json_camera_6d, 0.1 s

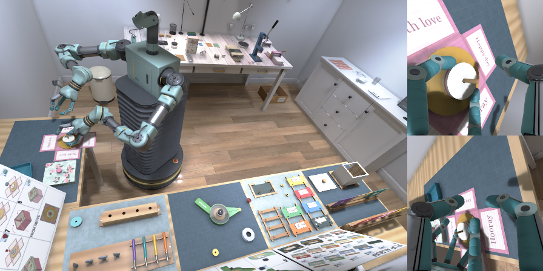R -808 -143 1134, -59 80 -1, 24 20 95, 37, tips 0 -27 147, 23 13 146, -23 13 146. L -745 7 1107, -85 51 10, -36 -45 -82, 64, tips 0 42 147, 34 -21 146, -34 -21 146. Base. Camera 987, 19 -66 -72
{"right": {"position": [-0.808, -0.143, 1.134], "rotation": [-0.766, -0.561, 0.314, 0.245, 0.196, 0.949], "gripper": 0.037, "thumb": [0.000, -0.027, 0.147], "index": [0.023, 0.013, 0.146], "middle": [-0.023, 0.013, 0.146]}, "left": {"position": [-0.745, 0.007, 1.107], "rotation": [0.376, 0.734, -0.565, -0.360, -0.446, -0.819], "gripper": 0.064, "thumb": [0.000, 0.042, 0.147], "index": [0.034, -0.021, 0.146], "middle": [-0.034, -0.021, 0.146]}, "base": [0.000, 0.000, 0.000]}

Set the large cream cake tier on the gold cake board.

{"right": {"position": [-0.808, -0.143, 1.134], "rotation": [-0.766, -0.562, 0.313, 0.244, 0.196, 0.950], "gripper": 0.037, "thumb": [0.000, -0.027, 0.147], "index": [0.024, 0.013, 0.146], "middle": [-0.023, 0.013, 0.146]}, "left": {"position": [-0.746, 0.009, 1.109], "rotation": [0.376, 0.733, -0.566, -0.360, -0.447, -0.819], "gripper": 0.072, "thumb": [0.000, 0.046, 0.147], "index": [0.037, -0.025, 0.145], "middle": [-0.036, -0.024, 0.145]}, "base": [0.000, 0.000, 0.000]}
